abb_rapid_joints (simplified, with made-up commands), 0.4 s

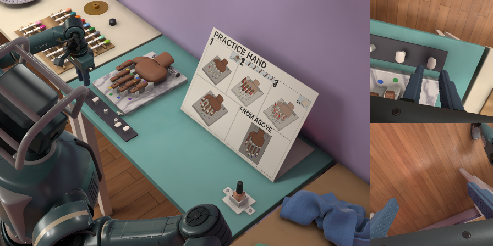R joints 117 28 68 110 65 90 38, 58 -589 950, 0 0 -100, 0 100 0, 110. L joints 107 110 -94 120 -90 103 -155, 254 498 855, -1 1 -100, -26 97 1, 25. Torso joints 249. Base. Camera 32 -912 2045, 27 65 -72, 91 -41 -3
T_ROB_R: MoveAbsJ [117.0,27.9,67.9,109.5,64.9,89.8,38.0], v10, fine, tool0;
T_ROB_R: g_MoveTo 110.0;
T_ROB_L: MoveAbsJ [106.6,110.4,-94.2,120.0,-89.7,103.4,-155.0], v10, fine, tool0;
T_ROB_L: g_MoveTo 24.8;
Set_torso [248.7];
Set_base [0.0,0.0,0.0];

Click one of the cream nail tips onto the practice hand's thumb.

T_ROB_L: MoveAbsJ [103.3,111.6,-99.0,120.7,-92.8,96.0,-155.1], v100, fine, tool0;
Set_base [-0.2,0.2,0.0];
